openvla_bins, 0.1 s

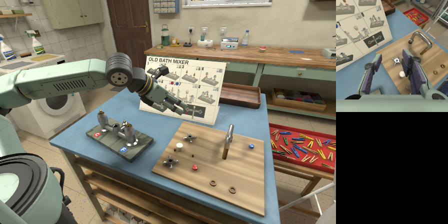R 30 -27 607, 65 35 67, 51 45 -73, 52. Base. Camera 508, -4 -83 -56

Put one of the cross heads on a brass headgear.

137 136 134 111 114 137 110 128 128 128
